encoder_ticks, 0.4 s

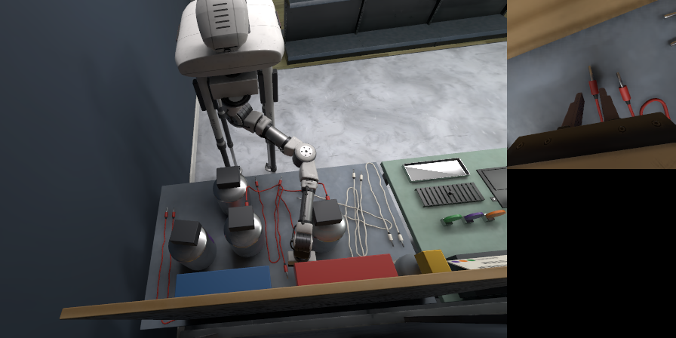R joints -54 80 95 69 -78 -66 -12, 891 195 781, 28 -2 -96, -10 -100 -1, 29. Torso joints 638. Base. Camera 1067 75 1910, -54 -3 -84, 8 99 -9
1435,2956,3127,2835,1158,1296,1915,29,638,0,0,2048

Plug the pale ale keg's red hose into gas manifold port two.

1434,2950,3127,2861,1205,1291,1736,43,638,0,0,2048
